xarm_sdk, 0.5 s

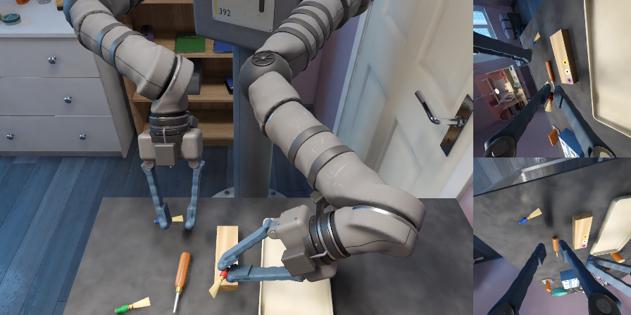R 642 152 75, 38 24 -90, -43 90 6, 28. L 682 282 78, 29 -73 -62, 13 67 -73, 7. Camera 935 428 609, -63 -34 -70, -47 88 0
right.set_servo_cartesian([642.3, 152.5, 74.6, 176.2, 26.2, -156.5])
right.set_gripper_position(193)
left.set_servo_cartesian([682.1, 282.0, 78.4, -130.4, 16.9, -172.2])
left.set_gripper_position(47)

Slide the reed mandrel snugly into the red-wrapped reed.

right.set_servo_cartesian([675.9, 178.4, 50.7, 176.2, 26.8, -156.5])
left.set_servo_cartesian([676.7, 307.3, 86.4, -117.1, 2.7, -159.9])
left.set_gripper_position(40)
